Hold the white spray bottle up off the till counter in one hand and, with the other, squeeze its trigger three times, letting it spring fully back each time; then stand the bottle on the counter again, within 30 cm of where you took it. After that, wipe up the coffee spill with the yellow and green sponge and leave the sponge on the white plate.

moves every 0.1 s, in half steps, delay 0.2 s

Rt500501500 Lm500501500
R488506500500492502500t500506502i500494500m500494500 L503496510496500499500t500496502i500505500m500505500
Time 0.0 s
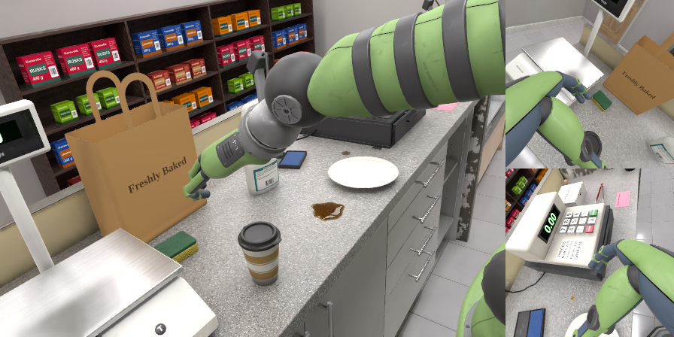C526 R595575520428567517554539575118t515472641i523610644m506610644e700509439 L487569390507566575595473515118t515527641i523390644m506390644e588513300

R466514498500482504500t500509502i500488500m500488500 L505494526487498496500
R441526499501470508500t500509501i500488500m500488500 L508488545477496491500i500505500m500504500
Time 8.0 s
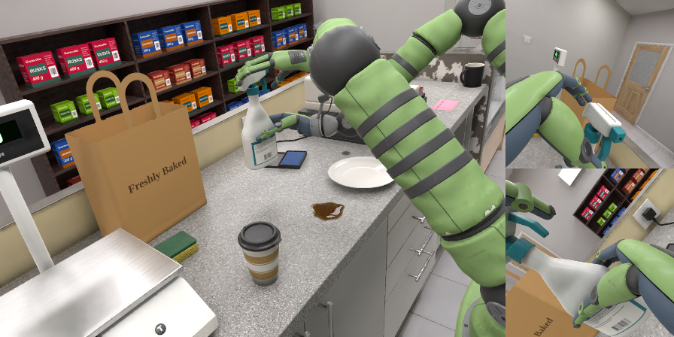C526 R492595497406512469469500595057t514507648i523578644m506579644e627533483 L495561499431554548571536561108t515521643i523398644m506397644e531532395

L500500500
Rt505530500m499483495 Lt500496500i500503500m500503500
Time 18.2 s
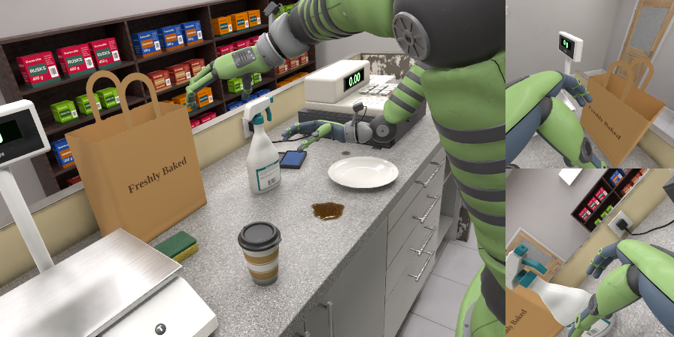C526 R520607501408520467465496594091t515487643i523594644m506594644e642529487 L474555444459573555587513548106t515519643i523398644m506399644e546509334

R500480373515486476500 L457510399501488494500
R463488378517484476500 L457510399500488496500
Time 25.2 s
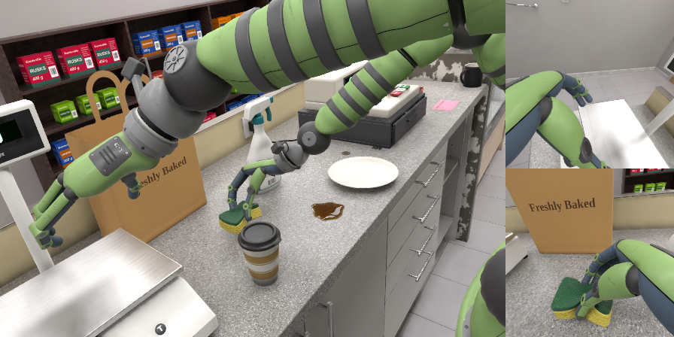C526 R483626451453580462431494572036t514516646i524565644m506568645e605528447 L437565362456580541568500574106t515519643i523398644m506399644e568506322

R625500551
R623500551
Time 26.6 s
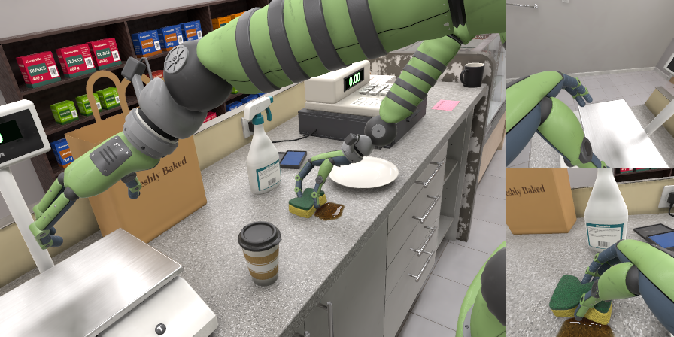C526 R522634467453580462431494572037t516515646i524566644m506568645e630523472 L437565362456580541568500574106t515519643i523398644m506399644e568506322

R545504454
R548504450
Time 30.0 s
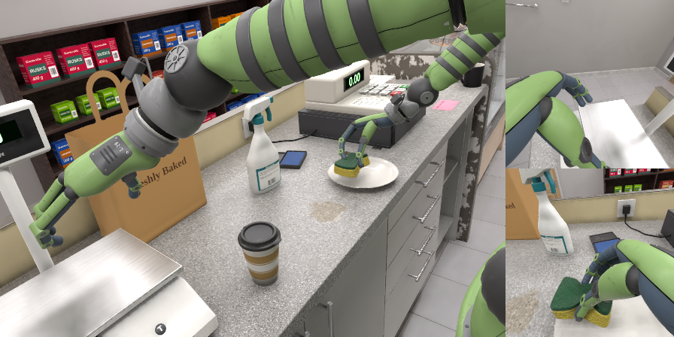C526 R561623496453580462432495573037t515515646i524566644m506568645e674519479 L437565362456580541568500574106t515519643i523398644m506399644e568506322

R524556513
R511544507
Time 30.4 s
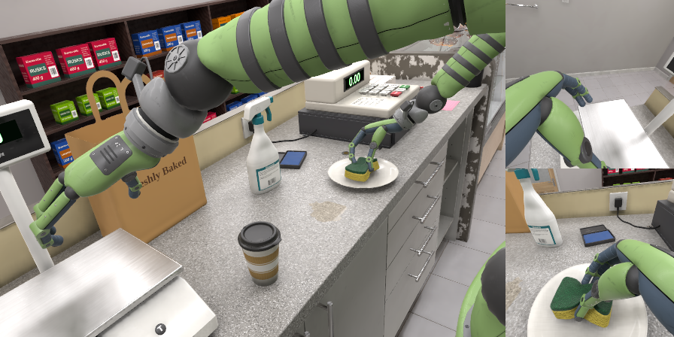C526 R566632500453580461431495572037t515515646i524566644m506568645e674523484 L437565362456580541568500574106t515519643i523398644m506399644e568506322

hold
hold
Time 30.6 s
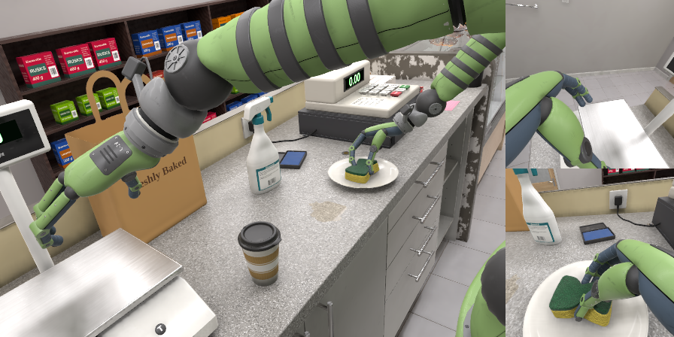C526 R566632500453580462431495572037t516515646i524566644m506568645e674523484 L437565362456580541568500574106t515519643i523398644m506399644e568506322

hold
R502498500
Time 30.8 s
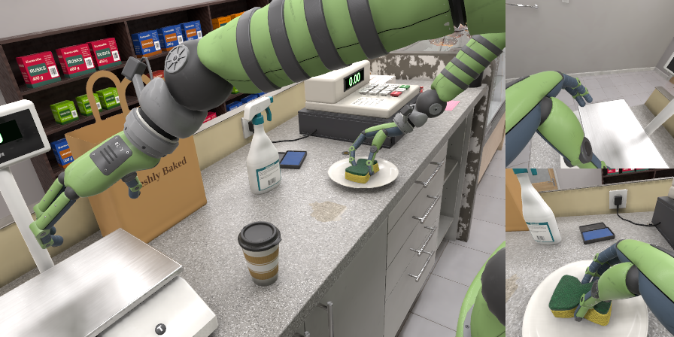C526 R566633500453580462431495572037t516515646i524566644m506568645e673523484 L437565362456580541568500574106t515519643i523398644m506399644e568506322

hold
hold
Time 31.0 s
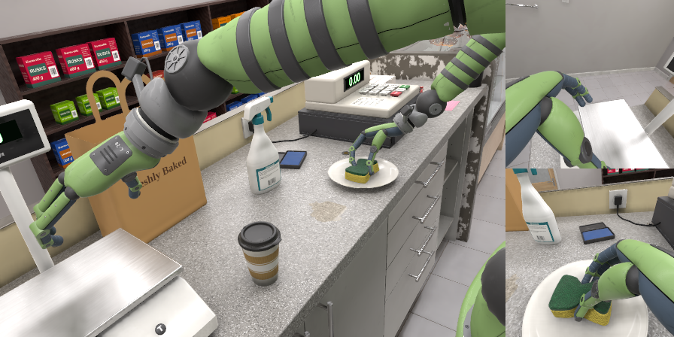C526 R566633500453580462431495572037t516515646i524566644m506568645e674523484 L437565362456580541568500574106t515519643i523398644m506399644e568506322

hold
hold
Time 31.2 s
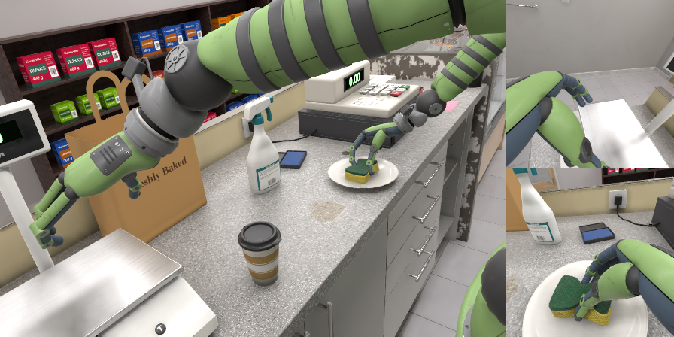C526 R566632500453580462431495572037t516515646i524566644m506568645e674523484 L437565362456580541568500574106t515519643i523398644m506399644e568506322

Rt499502500i499500500m500498499
Rt499493499i499508500m500507499
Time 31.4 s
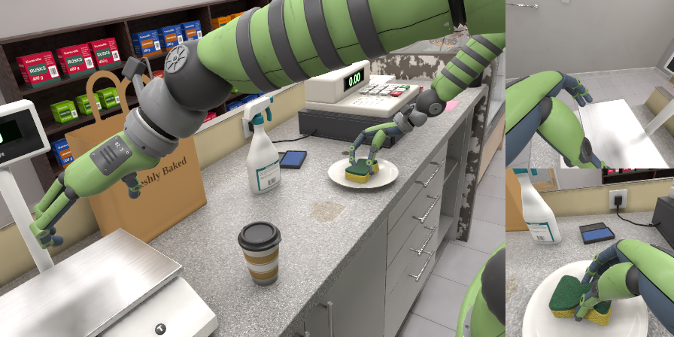C526 R566632500453580462431495572037t516515646i524566644m506568645e674523484 L437565362456580541568500574106t515519643i523398644m506399644e568506322

Rt499485499i499516500m500514499
Rt499485498i500515499m499513498
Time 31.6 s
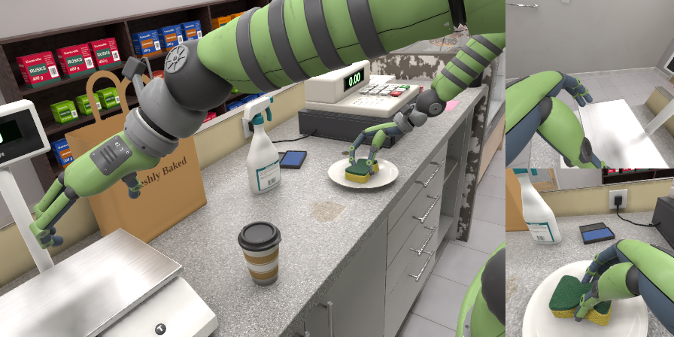C526 R566632500453580462431495572044t516512646i524570645m507571645e674523484 L437565362456580541568500574106t515519643i523398644m506399644e568506322

Rt500488498i500511499m499510498
Rt500492498i500504499m499506499
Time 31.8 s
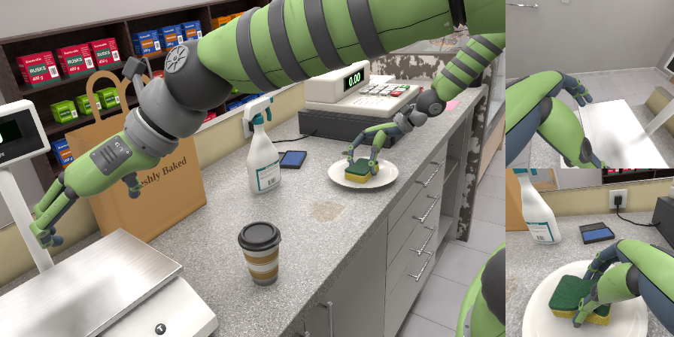C526 R566633500453580462431495572065t515501645i523581644m506581644e674523484 L437565362456580541568500574106t515519643i523398644m506399644e568506322

Rm500502500
Rt500495498i500502500m500502500
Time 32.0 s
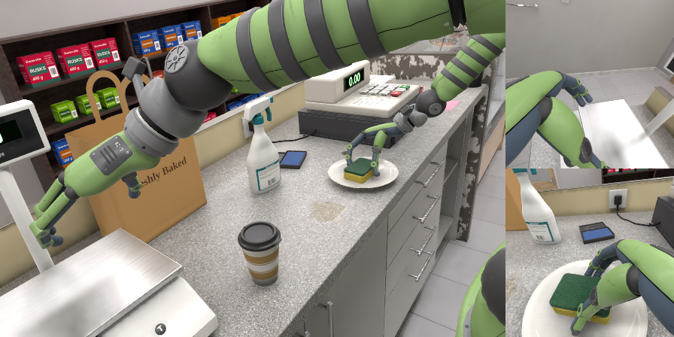C526 R566633500454580462431495572076t515495644i523585644m506586643e674523484 L437565362456580541568500574106t515519643i523398644m506399644e568506322

R504480500t500491498i500507501m500506501
R508458503t500488497i500509500m500508500
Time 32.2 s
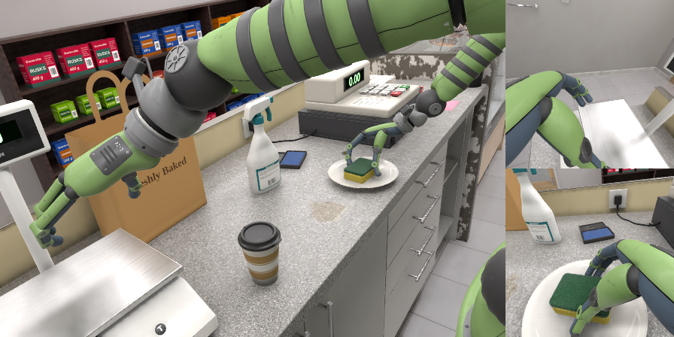C526 R566633500454580462431495572078t515493644i523585643m506587643e674523484 L437565362456580541568500574106t515519643i523398644m506399644e568506322

R513438506t500492499
R515434508t500500501
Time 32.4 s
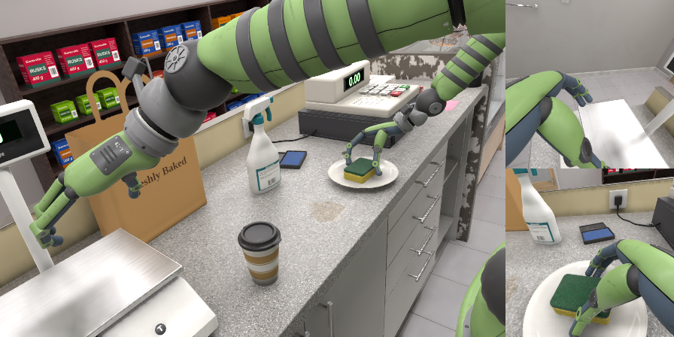C526 R567630501454580462431495572090t515487642i523591644m506592644e676522483 L437565362456580541568500574106t515519643i523398644m506399644e568506322

R513434510t500504501e538484467
R511436509e516472454
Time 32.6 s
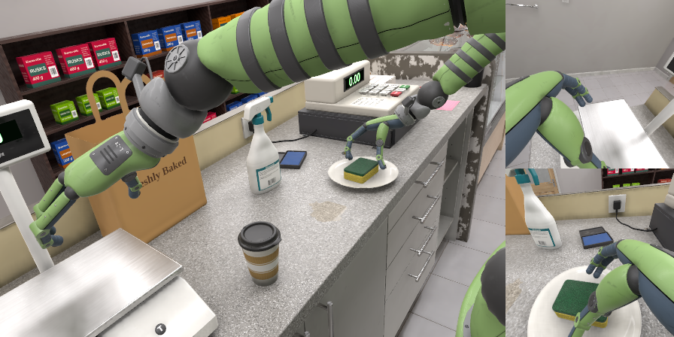C526 R568624501454580462431495572095t515484642i523594643m506594643e681521481 L437565362456580541568500574106t515519643i523398644m506399644e568506322

R511432507e501462439
R513430506
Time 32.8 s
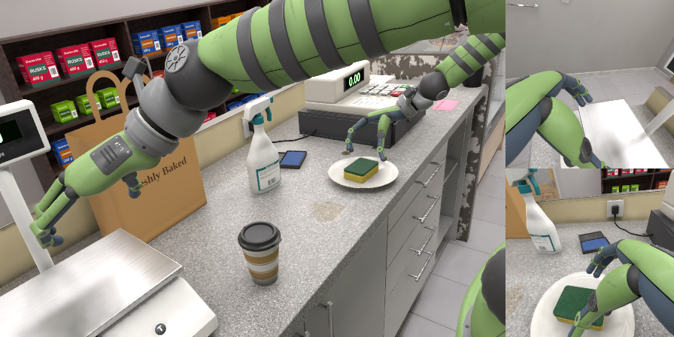C526 R569618503453580462431495572093t515487642i523594643m506594643e683519477 L437565362456580541568500574106t515519643i523398644m506399644e568506322

R513444504
R508468501
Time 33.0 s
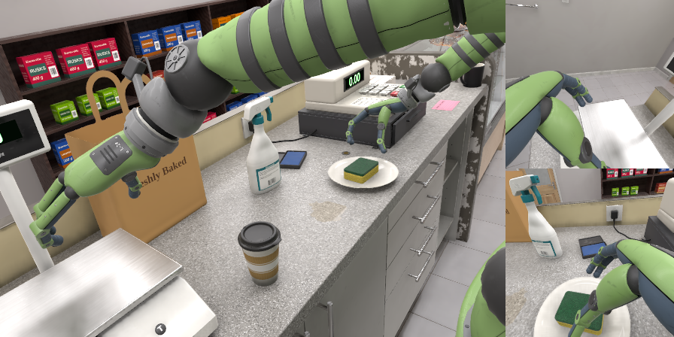C526 R569612503453580462431494572092t515487642i523594643m506594643e683516471 L437565362456580541568500574106t515519643i523398644m506399644e568506322

hold
R502496500
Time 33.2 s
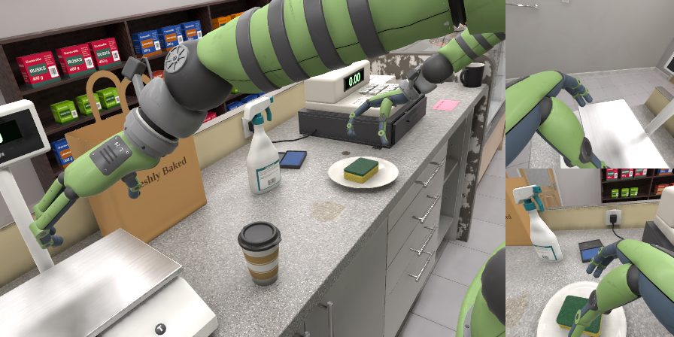C526 R570609503454580462431495572092t515487642i523594643m506594643e683514468 L437565362456580541568500574106t515519643i523398644m506399644e568506322

hold
hold
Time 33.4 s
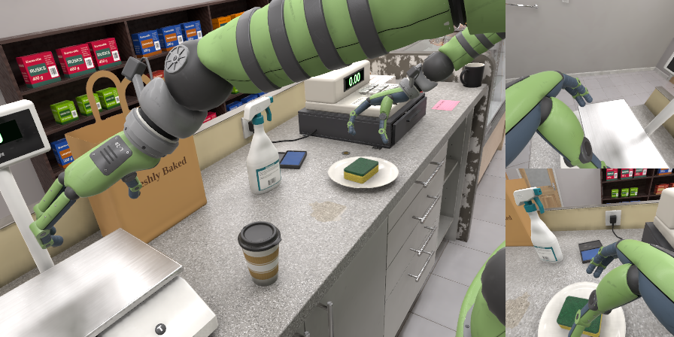C526 R570609504454580462431495572092t515487642i523594643m506594643e683514468 L437565362456580541568500574106t515519643i523398644m506399644e568506322

hold
hold
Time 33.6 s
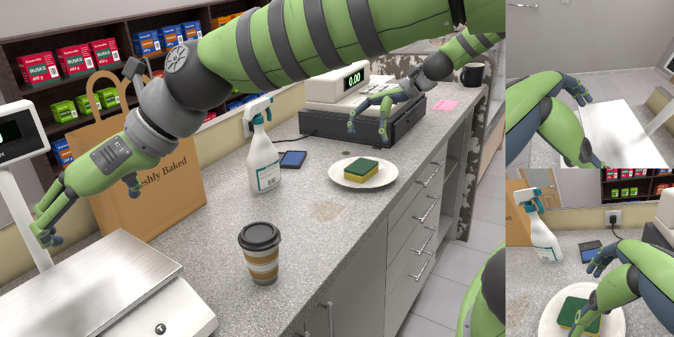C526 R570608504454580462431495572092t515487642i523594643m506594643e683514468 L437565362456580541568500574106t515519643i523398644m506399644e568506322

hold
hold
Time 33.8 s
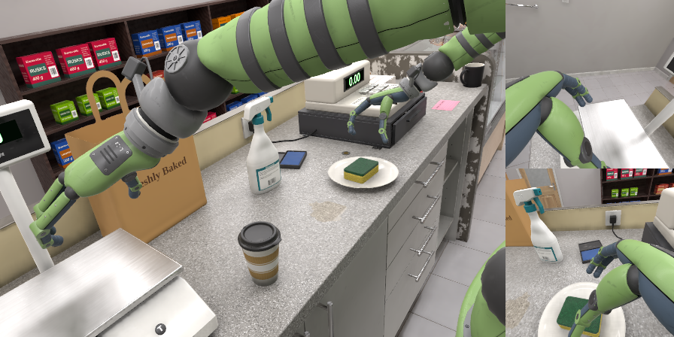C526 R570608504454580462431495572092t515487642i523594643m506594643e683514468 L437565362456580541568500574106t515519643i523398644m506399644e568506322

hold
hold
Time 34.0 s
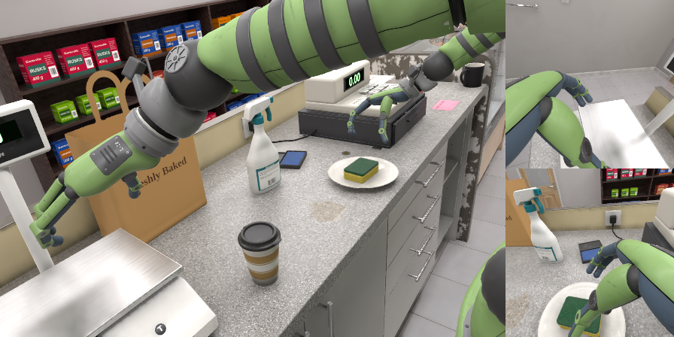C526 R570608504454580462431495572092t515487642i523594643m506594643e683514468 L437565362456580541568500574106t515519643i523398644m506399644e568506322

hold
hold
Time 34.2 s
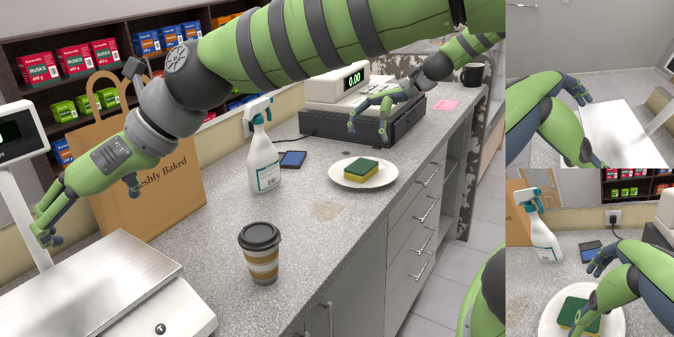C526 R570608504454580462431495572092t515487642i523594643m506594643e683514468 L437565362456580541568500574106t515519643i523398644m506399644e568506322

hold
hold
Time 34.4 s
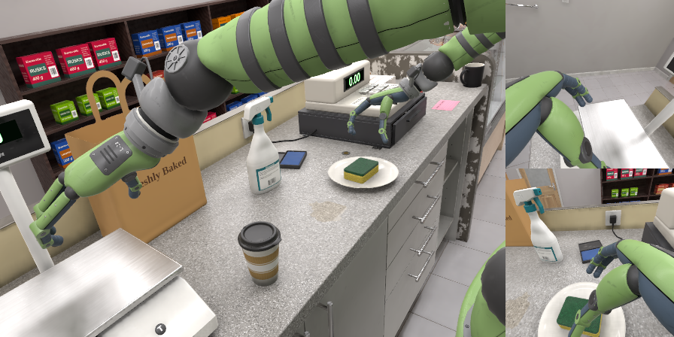C526 R570609504454580462431495572092t515487642i523594643m506594643e683514468 L437565362456580541568500574106t515519643i523398644m506399644e568506322

hold
hold
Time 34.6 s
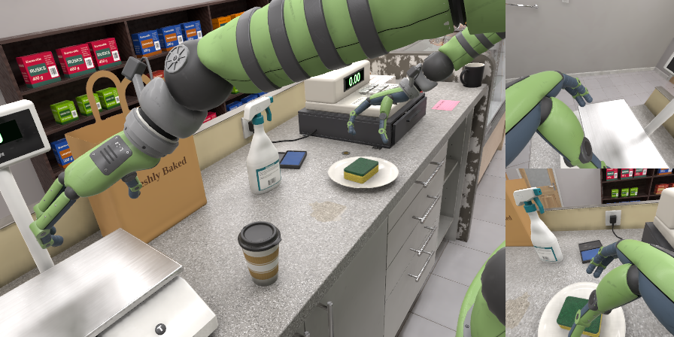C526 R570609504454580462431495572092t515487642i523594643m506594643e683514468 L437565362456580541568500574106t515519643i523398644m506399644e568506322

hold
hold
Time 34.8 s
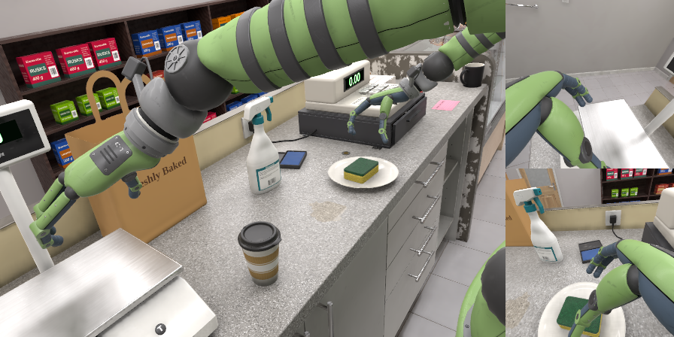C526 R570609504454580462431495572092t515487642i523594643m506594643e683514468 L437565362456580541568500574106t515519643i523398644m506399644e568506322

done
